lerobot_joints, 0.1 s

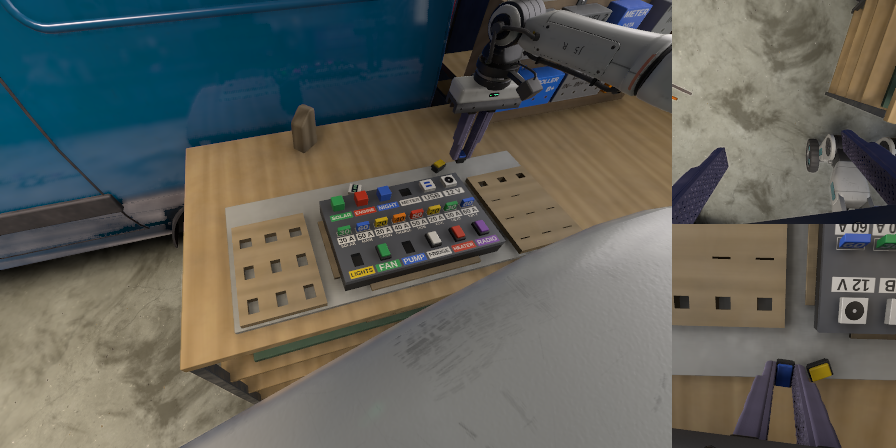R joints 73 69 -76 72 -95 86 21, 475 -534 56, 0 0 -100, 33 94 0, 19. L joints 121 79 -92 111 -73 114 -133, 349 400 276, 0 0 -100, 20 -98 0, 128. Torso joints 287. Base. Head -28 54. Camera 135 -35 506, 53 -28 -80, -47 -88 0
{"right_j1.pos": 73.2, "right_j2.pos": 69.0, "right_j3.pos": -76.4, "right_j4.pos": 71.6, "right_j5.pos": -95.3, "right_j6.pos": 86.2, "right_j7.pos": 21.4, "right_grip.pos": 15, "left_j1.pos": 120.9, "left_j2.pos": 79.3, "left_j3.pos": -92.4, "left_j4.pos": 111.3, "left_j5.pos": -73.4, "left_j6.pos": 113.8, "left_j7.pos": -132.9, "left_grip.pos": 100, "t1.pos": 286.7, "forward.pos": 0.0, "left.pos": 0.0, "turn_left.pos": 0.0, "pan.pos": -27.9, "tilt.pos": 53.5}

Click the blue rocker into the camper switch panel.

{"right_j1.pos": 74.9, "right_j2.pos": 72.8, "right_j3.pos": -75.1, "right_j4.pos": 83.0, "right_j5.pos": -94.7, "right_j6.pos": 90.0, "right_j7.pos": 28.0, "right_grip.pos": 0, "left_j1.pos": 120.9, "left_j2.pos": 79.3, "left_j3.pos": -92.4, "left_j4.pos": 111.3, "left_j5.pos": -73.4, "left_j6.pos": 113.8, "left_j7.pos": -132.9, "left_grip.pos": 100, "t1.pos": 286.6, "forward.pos": 0.0, "left.pos": 0.0, "turn_left.pos": 0.0, "pan.pos": -28.0, "tilt.pos": 53.5}
